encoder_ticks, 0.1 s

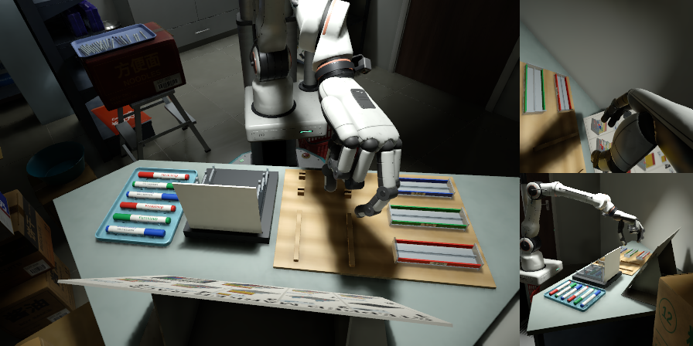R joints -8 10 94 -5 30 -38, 745 96 164, 31 -23 -92, 85 51 16, 64, tips 21 22 177, 33 107 178, 9 107 178, -14 57 94, -30 56 85. Torso joints 340. Base. Camera 1128 -48 593, -73 -2 -69, 4 100 -7
1960,2159,3119,1991,2394,1613,64,21,22,177,33,107,178,9,107,178,-14,57,94,-30,56,85,340,0,0,2048

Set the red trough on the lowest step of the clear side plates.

1907,2204,3079,1822,2422,1874,60,21,24,177,34,106,178,9,106,178,-15,57,94,-29,56,85,340,0,0,2048
